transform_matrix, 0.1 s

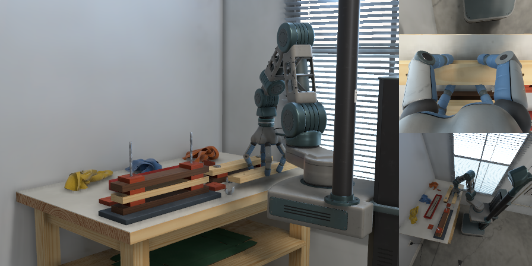R 418 -234 888, 0 0 -100, 77 64 0, 78, tips 0 -48 157, 48 0 157, 0 48 157, -49 0 157. Base. Camera -646 1482 1337, 62 -77 -16, -78 -62 0
matrix: -0.638 0.770 0.000 0.418 0.770 0.638 0.000 -0.234 0.000 0.000 -1.000 0.888; gripper: 0.078; thumb: 0.000 -0.048 0.157; index: 0.048 0.000 0.157; middle: 0.000 0.048 0.157; ring: -0.049 0.000 0.157
base: 0.000 0.000 0.000

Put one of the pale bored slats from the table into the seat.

matrix: -0.639 0.769 -0.002 0.411 0.769 0.639 0.000 -0.204 0.002 -0.001 -1.000 0.930; gripper: 0.063; thumb: 0.000 -0.028 0.151; index: 0.016 0.000 0.146; middle: 0.000 0.015 0.146; ring: -0.015 0.000 0.146
